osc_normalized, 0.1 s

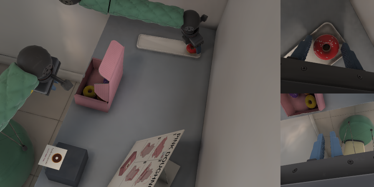R 569 105 1056, -9 32 -94, 10 -94 -33, 14. L 943 698 831, 23 29 -93, 78 -62 0, 66. Base. Camera 988 -353 1889, -14 54 -83, 93 37 8

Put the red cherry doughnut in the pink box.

[0.000, 0.000, 0.000, 0.000, 0.000, 0.000, 0.75, 0.000, 0.001, -0.009, 0.000, 0.000, 0.000, -0.20, 0.000, 0.000, 0.000]
